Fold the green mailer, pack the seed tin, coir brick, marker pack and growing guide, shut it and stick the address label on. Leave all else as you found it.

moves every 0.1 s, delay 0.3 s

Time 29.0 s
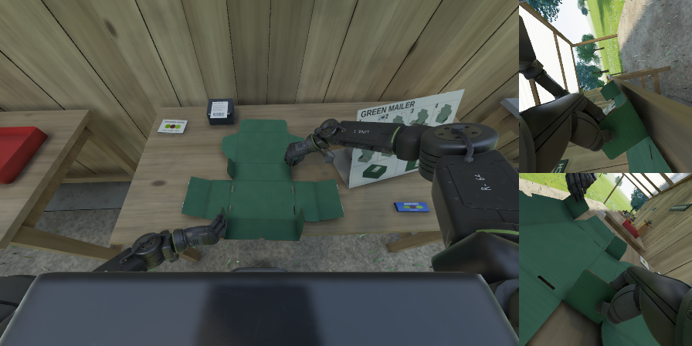C558 R531651352494600505400494503000t514533603i518542605m504542606r489538602l477540592e591568300 L470646293544549575410527535000t512467603i518457605m502458604r488459603l476459591e388596218 E500558

R499495484522500501500 L501500525466500500500
R498496484521499501500 L501502525466500500500i498521488r504511494
R498498484521499500500 L502504525466500499500
R498498484522499500500 L503506524466500499500
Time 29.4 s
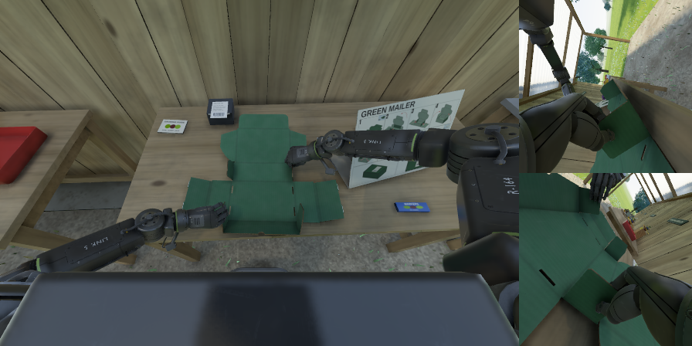C558 R531649349493596528400493501000t514533603i518542605m504542606r489538602l477540592e599564295 L470645299544573552410538523000t512467603i518458604m502458604r488458603l476459591e380589239 E500558

R498499482523499500500 L503509523466500499500
R499500480525499500500e507505493 L503511522466500499500
R499502478525499500500e513521484 L504512521466500499500
R500504477526499500500e516534477 L504513519468500499500
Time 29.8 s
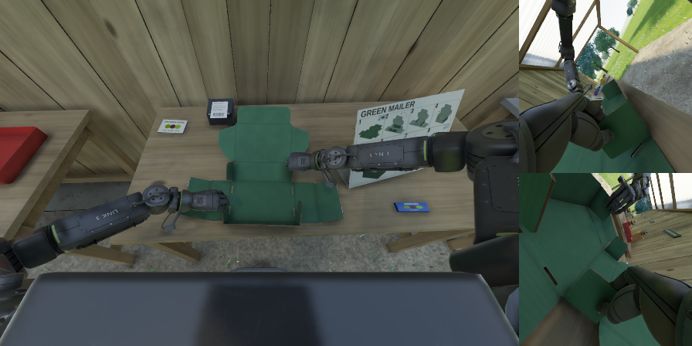C558 R531647345493587550400493499000t514533603i518542605m504542606r489538602l477540592e601560294 L470647306544587522410543507000t512467603i518457605m502458604r489458603l476459591e382588253 E500558

R500507474526499500500e517540472 L504509514477500500500
R500511472526499500500e514545469
R500515470525500500500e510546469
R500518470523500500500t507539472i496474484m500487491e506543471
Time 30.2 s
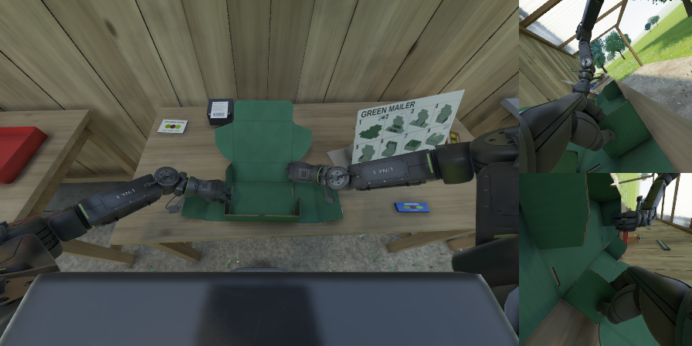C558 R531647341493572569400493497000t513533603i518542605m504542606r489538602l477540592e605563290 L470650311544590492410543492000t512467604i518457605m502458604r490458603l476459591e389592264 E500558

R500517477520499500500
R500515483516499499500 Lt509461473i498520489m502512493r502512493l493498501
R500511491511499499500 Lm502512492l496499501
Rm500487492r502494497
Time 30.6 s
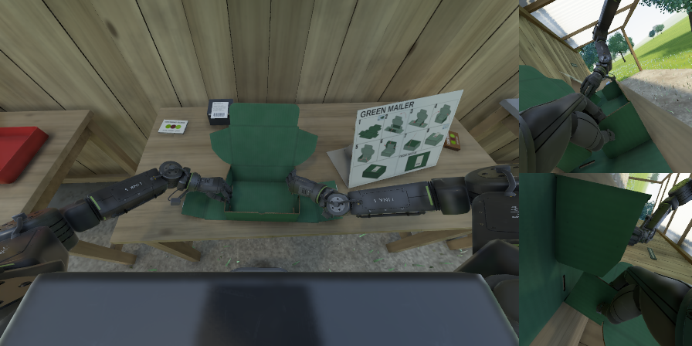C558 R531648334493546589400494496000t512533603i518542605m504542606r489538602l477540592e609576282 L470651314543588478410541486000t511467603i518458604m502457604r490457603l480460591e392593269 E500558

hold
hold
hold
Lt504477490i499510495m500506497r501507497
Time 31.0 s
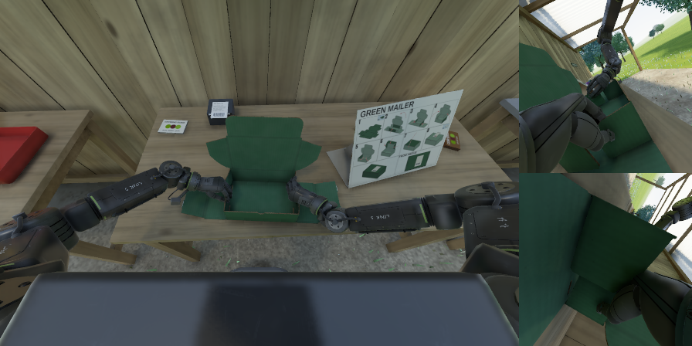C558 R531649330493532595400495495000t512533603i518542605m504542605r489538602l477540592e609582279 L470651314543588478410541486000t512468604i518458605m504457604r489457603l476459592e392593269 E500558

Lt501500500i500501500m500501500r500501500
Lt500501500i500499500m500499500r500499500l500499500
Lt500501500i500498500m500498500r500498500l500498500
Lt500501499i500498499m500498499r500498499l500497500
Lt500502500i500497500m500497500r500497499l500496500
L502501500500500499500t500508500i500490501m500491501r500487500l500490500
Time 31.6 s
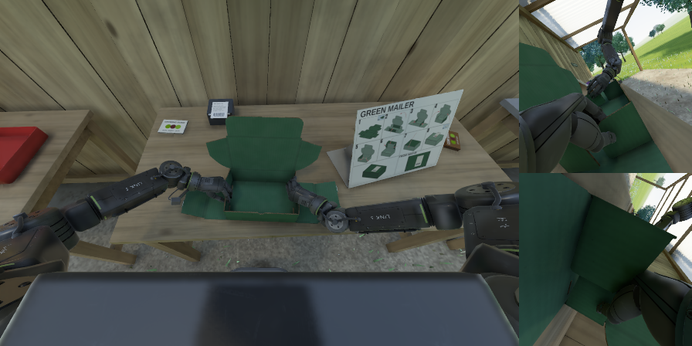C558 R531649330493532595400495495000t512533603i518542605m504542605r490538602l477540592e609582278 L471651314543588478410541486001t512470604i518457605m505456604r489456604l477459592e392593269 E500558

Lt500514500i500485501m499486501r501487499l499483500
Lt501512500r501492499l500484500
Lt501506500m499493500r501494499l500490500
Lt500500501l501495500
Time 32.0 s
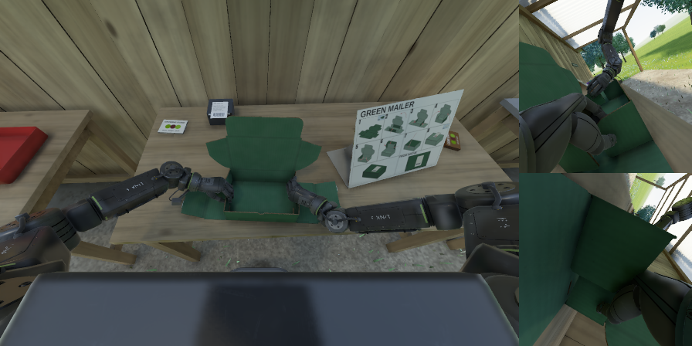C558 R531649330493532594400495495000t512533603i518542605m504542605r490538602l477540592e609582278 L471652314544587478410541486008t512473604i518452605m505452604r489451603l477454592e392594269 E500558

Ll500498500
Lm500499500
Lt500499500i499499500
hold
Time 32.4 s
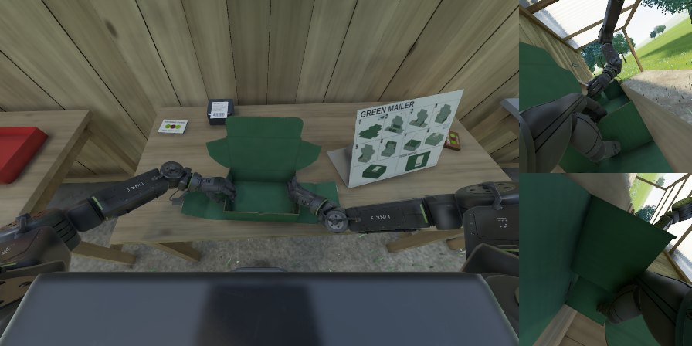C558 R531649330493532594400495495000t512533603i518542605m504542605r490538602l477540592e609582278 L471652314544587478410542486030t512483604i518440605m504440605r490439602l477438592e393594269 E500558

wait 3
L497487500
L492464501501500500500
L477450504505499500500
L456453508511499501500
L438465512516498502500
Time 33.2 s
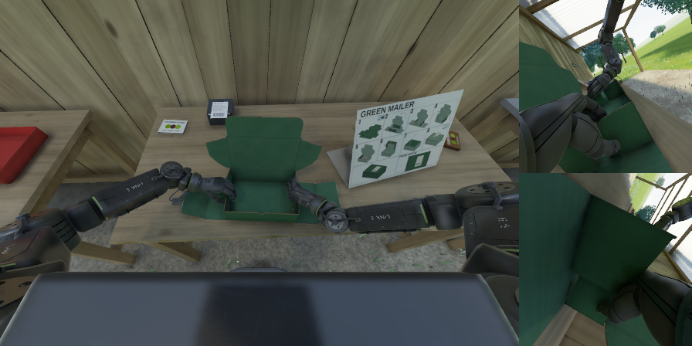C558 R531649330493532594400495495000t512533603i518542605m504542605r490538602l477540592e609582278 L471651314544587478410542486030t512482605i517439605m504439605r490439602l477437592e392594269 E500558

L427475515519498502500
L425490514518498499500
L428511512515498495500
L435534508510498490500
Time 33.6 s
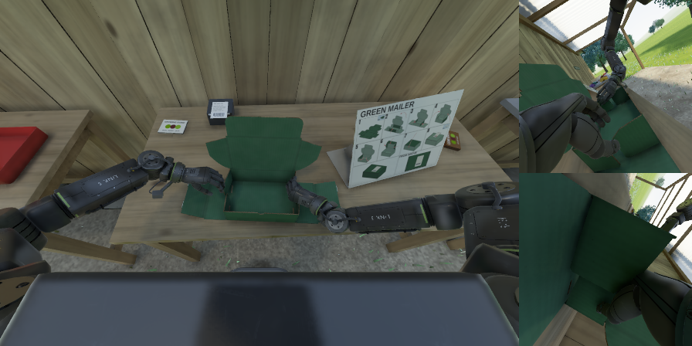C558 R531649330493532594400495495000t512533603i518542605m504542605r490538602l477540592e609582278 L463638316544589485410542488030t512482605i517439605m504439605r490439602l477437592e383584264 E500558

L443554506506498487500
L457553502503498487500
L475538500
hold
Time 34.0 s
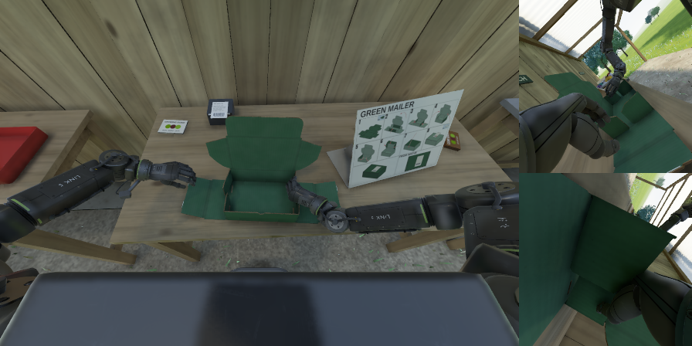C558 R531649330493532594400495495000t512533603i518542605m504542605r490538602l477540592e609582278 L437638322547588504412547494030t512482605i517439605m504439605r490439602l477437592e379580257 E500558

hold
hold
hold
L500500500
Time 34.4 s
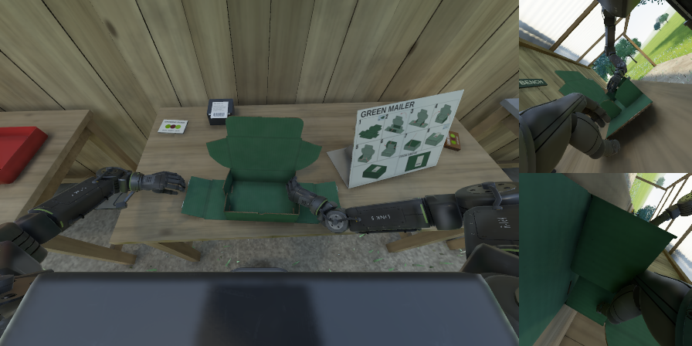C558 R531649330493532594400495495000t512533603i518542605m504542605r490538602l477540592e609582278 L426650322557582507418557494030t512482605i517439605m504439605r490439602l477437592e385589259 E500558

hold
L506492500
L518478501
L535472503
L553477505
L565487506
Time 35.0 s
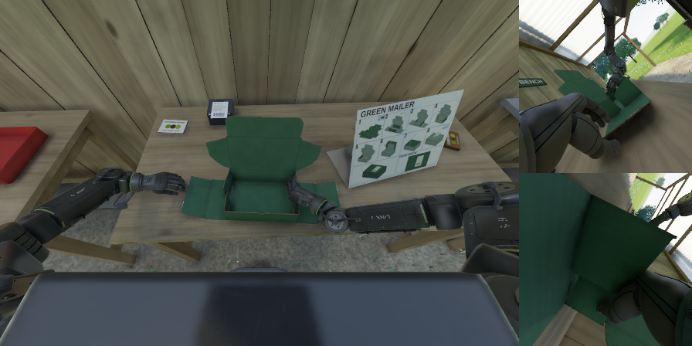C558 R531649330493532594400495495000t512533603i518542605m504542605r490538602l477540592e609582278 L426651322557582507418557494030t512482605i517439605m504439605r490439602l477437592e385589259 E500558

L572493507
L573498506
L572503504
L564506501
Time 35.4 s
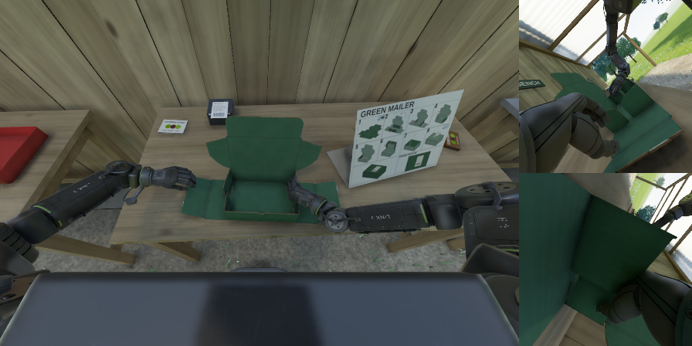C558 R531649330493532594400495495000t512533603i518542605m504542605r490538602l477540592e609582278 L440644324556582507418557494030t512482605i517439605m504439605r490439602l477437592e383587259 E500558

L552505499
L540502498
L533501498
L526500499
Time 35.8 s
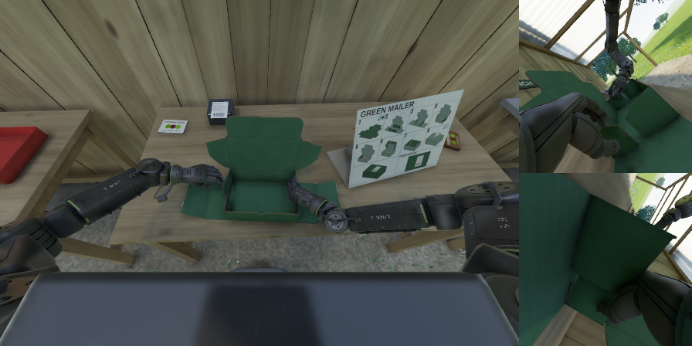C558 R531649330493532594400495495000t512533603i518542605m504542605r490538602l477540592e609582278 L463644325556582507418557494030t512482605i517439605m504439605r490439602l477437592e389592264 E500558

hold
L496498500
L469494501
L447493501
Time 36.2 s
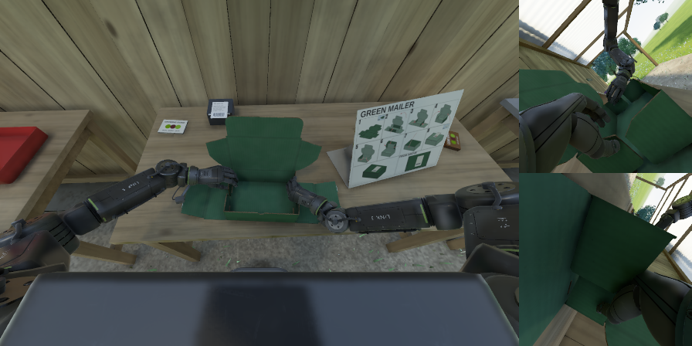C558 R531649330493532594400495495000t512533603i518542605m504542605r490538602l477540592e609582278 L474645325556582507418557494030t512482605i517439605m504439605r490439602l477437592e392595267 E500558

L435494500
L430498499
L430500496
L430502494
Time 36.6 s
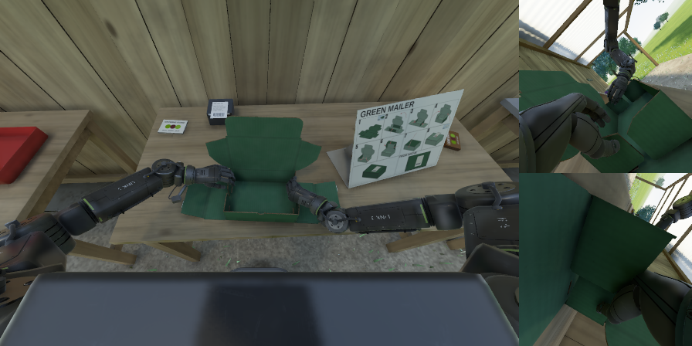C558 R531649330493532594400495494000t512533603i518542605m504542605r490538602l477540592e608582278 L469644325556582507418557494030t512482605i517439605m504439605r490439602l477437592e390593265 E500558

L430503493
L436511493
L447524495
L464529496
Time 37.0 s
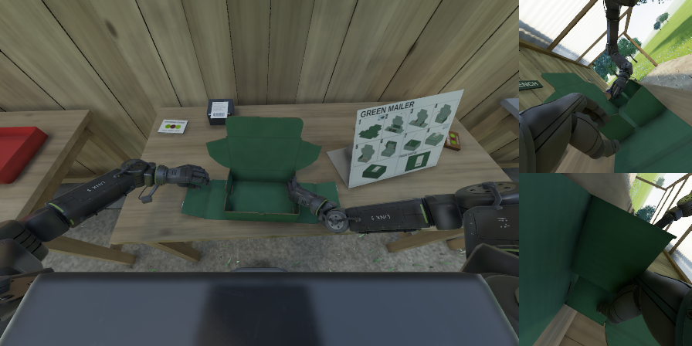C558 R531649330493532594400495494000t512533603i518542605m504542605r490538602l477540592e609582278 L449643325557582508418557494030t512482605i517439605m504439605r490439602l477437592e384588260 E500558

L481523497
hold
hold
hold
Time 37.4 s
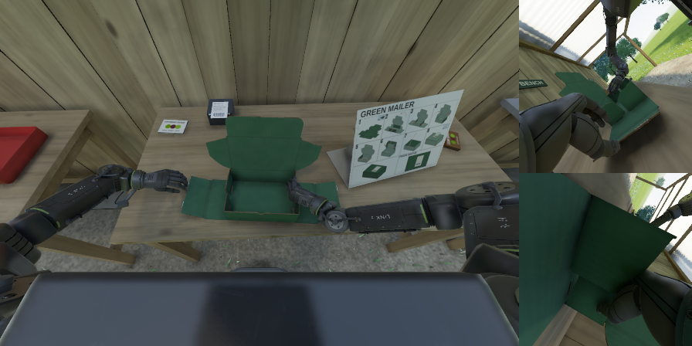C558 R531649330493532594400495495000t512533603i518542605m504542605r490538602l477540592e609582278 L428649323557582508418557494030t512482605i517439605m504439605r490439602l477437592e384588259 E500558

hold
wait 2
L500500501
hold
hold
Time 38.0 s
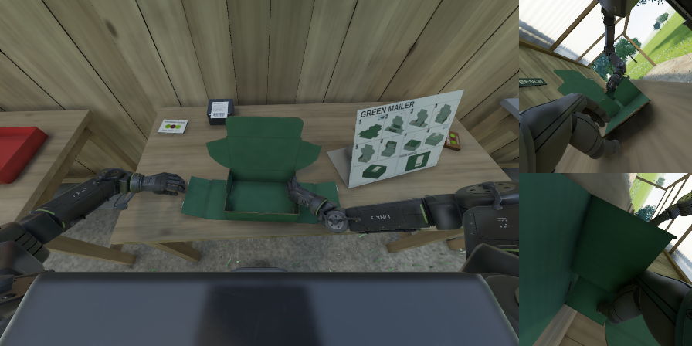C558 R531649330493532594400495495000t512533603i518542605m504542605r490538602l477540592e609582278 L426652322557582507418557494030t512482605i517439605m504439605r490439602l477437592e385589259 E500558

hold
L510504500t500497500i500503500m500502500r500503500l500502500
L519508499t500494500i500505500m500504500r500505500l500504500
L527511499i500505500m500504500l500504500
L528511498t500495500i500505500m500504500r500505500l500505500
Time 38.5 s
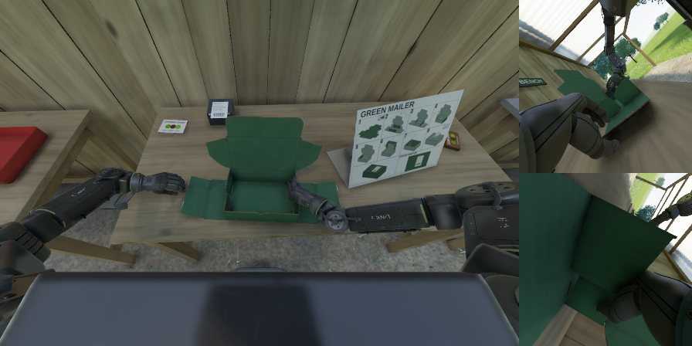C558 R531649330493532594400495495000t512533603i518542605m504542605r490538602l477540592e609582278 L426652322557582507418557494030t512482605i517439605m504439605r490439602l477437592e385589260 E500558

L521508499t500496500i500505500m500504500r500505500l500505500
Lt500495500i500505500m500504500r500505500l500505500
Lt500495500i500506500m500504500r500505500l500506500
Lt500495500i500506500m500504500r500505500l500506500
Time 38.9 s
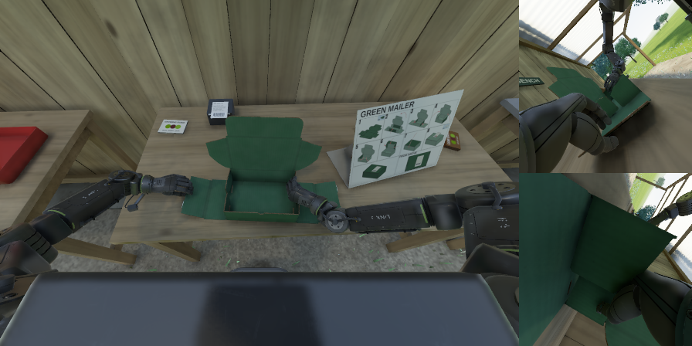C558 R531649330493532594400495495000t512533603i518542605m504542605r490538602l477540592e609582278 L434655322557582507418557494018t512476605i517445605m504444605r490445602l477442592e387592260 E500558

Lt500495500i500506500m500504500r500505500l500506500
Lt500495500i500506500m500504500r500505500l500506500
Lt500500499m500504500r500505500l500506500
L502498499t500500499i500501499m500505500r500505500
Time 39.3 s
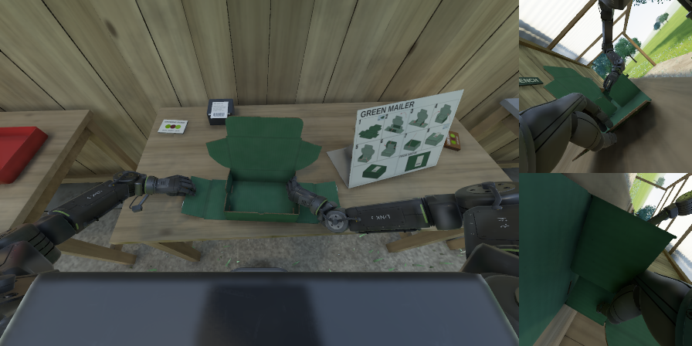C558 R531649330493532594400495495000t512533603i518542605m504542605r490538602l477540592e609582278 L435656322557582507418557494007t513470605i517452606m504449605r490451602l477449592e387593260 E500558

L510489499500500501500m500505500r500500499
L519478499500500504500m500505500
L529473499499501513500t501494499i500505499m500499500r500501499l500503500
L536475499497502522500t501488496i500508498m500499499r500501500
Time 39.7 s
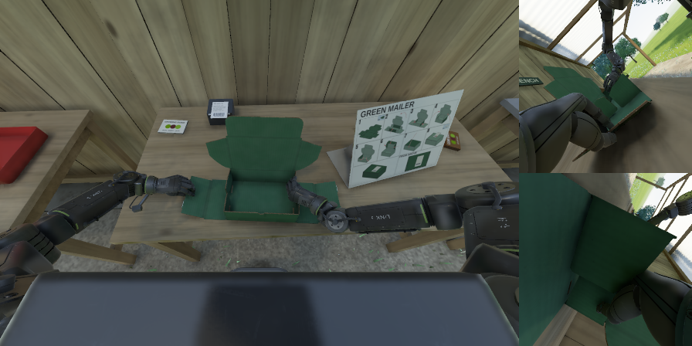C558 R531649330493532594400495495000t512533603i518542605m504542605r490538602l477540592e609582278 L436656322557582507418557494004t512471605i517454606m504454605r490455603l477456592e387592260 E500558

L540481499497502529500t502483494i500510497m500500499
L540486499496502531500m500502498r500501500l501503499
L540488499497501531500i499504498e504485526
L539488499497500529500
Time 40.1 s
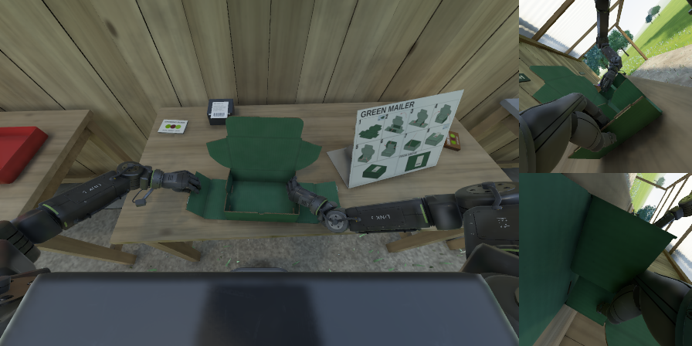C558 R531649330493532595400495495000t512533603i518542605m504542605r490538602l477540592e609582278 L443649322547588506412547494001t512470605i517458605m504455605r490456602l476457593e384587260 E500558

L538481500498499524500r500501500
L537475500498499519500i500502500
L539472500499499514500i500501500
L541473500499499512500t504479493r500501500l500505498
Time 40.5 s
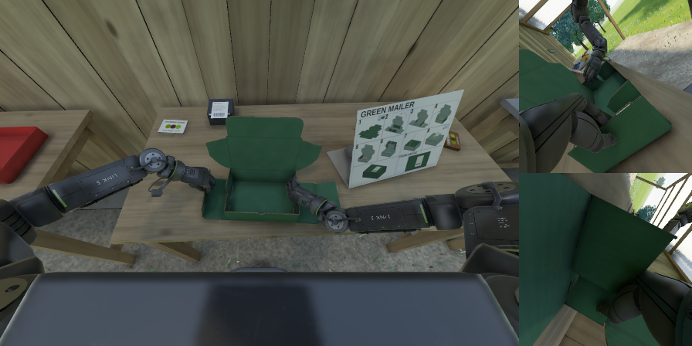C558 R531649330493532594400495495000t512533603i518542605m504542605r490538602l477540592e609582278 L454645321514599501401514496001t511473605i517461604m504457603r490456602l476455593e384580267 E500558

L545479500499499510500
L547485499499499509500l499504499
L549493499499499509500r500501500
L547499499498499509500i500502499
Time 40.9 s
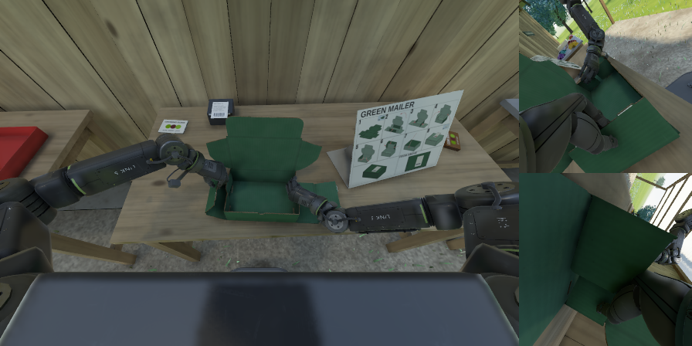C558 R531649330493532595400495495000t512533603i518542605m504542605r490538602l477540592e609582278 L467636321492600499400492495006t511477606i517460605m504457603r490457602l477455593e389579277 E500558

L535503500499499506500
hold
hold
hold
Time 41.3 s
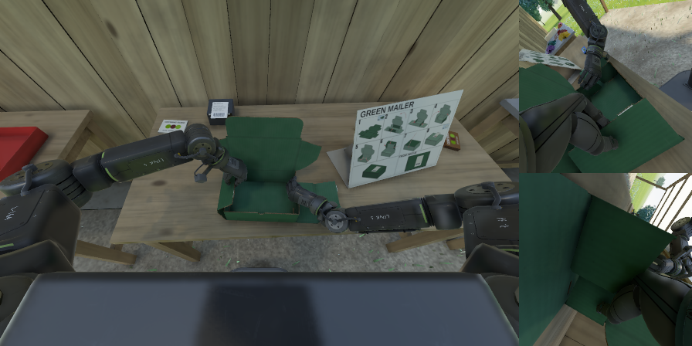C558 R531649330493532594400495495000t512533603i518542605m504542605r490538602l477540592e609582279 L481633321480598498402480495008t511478606i517459605m504457603r490458602l476454593e399580289 E500558

L500504501
hold
Lt503487497i500502499r500501500l499502499
Lt500499500i500499500r500499500l500500501
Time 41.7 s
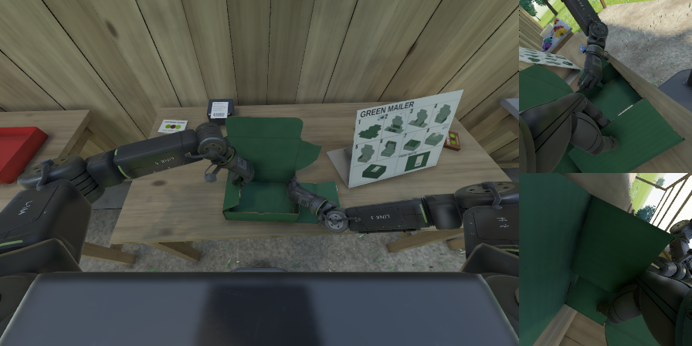C558 R531649330493532594400495494000t512533603i518542605m504542605r490538602l477540592e609582279 L484633321478597498403478495007t511478606i517459605m504457603r490458602l476454593e404581292 E500558

Lt500501500m500499500l500499500
Lt500501500i500498501m500498500r500497500l500498500
Lt500500499i500497501m500497500r500497500l500498500
Lt500500499i500495501m500496500r500497500l500496500
Lt501503499i500485501m500490501r500489500l501490498
Lt501507499i500481500m500485502r500486500l499483498
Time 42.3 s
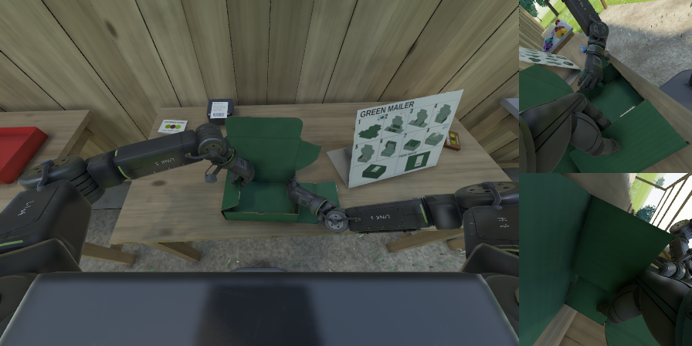C558 R531649330493532594400495494000t512533603i518542605m504542605r490538602l477540592e608582278 L484633320479598498402479495012t511483606i517459605m504456603r490457602l477453594e404582292 E500558

Lt501512499i500480500m500483502r500482500l498482498
Lt502517498i500480498m500482501r500482501l499482499
Lt502520498i500482499m500481501r500480500l501487499
Lt502516498m500487500
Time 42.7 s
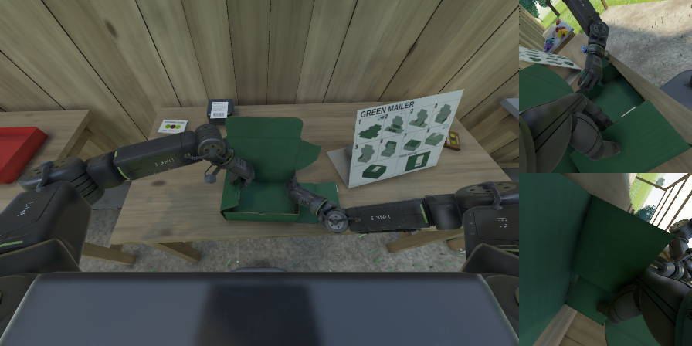C558 R531649330493532594400495494000t512533603i518542605m504542605r490538602l477540592e609582278 L484634320479598498402479495022t512485605i517451607m504449604r489450602l478446593e403582291 E500558

Lt503510499l501496498
Lt502503500r500497500
Lt501499500
Lt500496501l499497499
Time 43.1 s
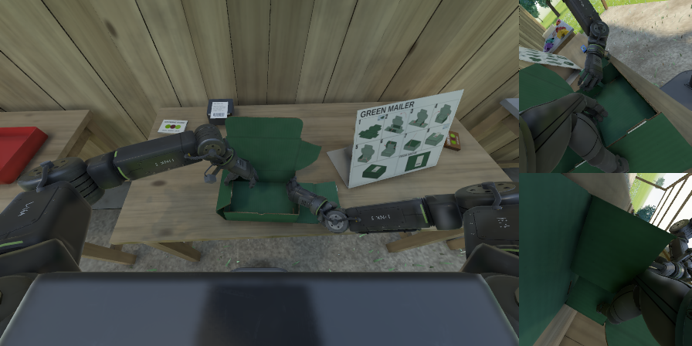C558 R531649329493532594400495494000t512533603i518542605m504542605r490538602l477540592e609582278 L484634320479598498402479495070t513508603i517424605m504425606r489425602l477423591e403582291 E500558

L490492503500500497500t499494501
L473479508501500491500t499494501
L456470511502500484500t499494501
L445472510503500477500t499495501
